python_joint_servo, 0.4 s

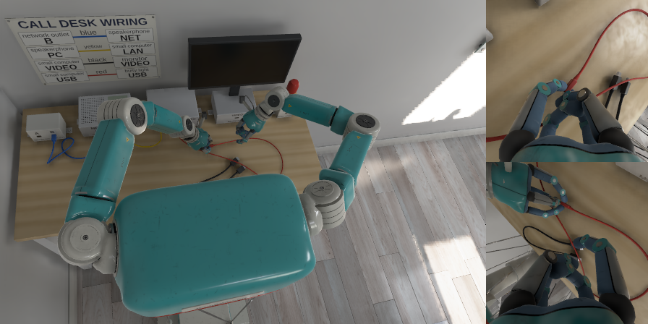R joints 59 60 -70 99 -73 60 -35, 428 -184 123, -13 52 -84, -28 -83 -48, 0, tips 0 13 106, 22 0 123, 0 -15 78, -21 0 123. L joints 100 4 -134 72 6 10 -72, 453 -78 28, 7 -50 -86, 13 -85 50, 0, tips 0 -13 105, 9 0 123, 0 15 78, -8 0 122. Torso joints 482. Base. Camera -165 91 1196, 40 -22 -89, -21 -97 15
right.servo_j([1.035, 1.045, -1.218, 1.734, -1.265, 1.047, -0.615])
right.gripper.move(0.000)
right.move_thumb(0.000, 0.013, 0.106)
right.move_index(0.022, 0.000, 0.123)
right.move_middle(0.000, -0.015, 0.078)
right.move_ring(-0.021, 0.000, 0.123)
left.servo_j([1.743, 0.071, -2.345, 1.264, 0.106, 0.178, -1.264])
left.gripper.move(0.000)
left.move_thumb(0.000, -0.013, 0.105)
left.move_index(0.009, 0.000, 0.123)
left.move_middle(0.000, 0.015, 0.078)
left.move_ring(-0.008, 0.000, 0.122)
torso.move(0.482)
base.move(0.000, 0.000, 0.000)

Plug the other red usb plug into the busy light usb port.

right.move_thumb(0.000, 0.016, 0.102)
right.move_middle(0.000, -0.017, 0.079)
right.move_ring(-0.023, 0.000, 0.123)
left.servo_j([1.789, 0.092, -2.337, 1.307, 0.109, 0.182, -1.248])
left.move_thumb(0.000, -0.016, 0.102)
left.move_index(0.003, -0.002, 0.120)
left.move_middle(0.000, 0.017, 0.079)
left.move_ring(-0.001, -0.001, 0.117)
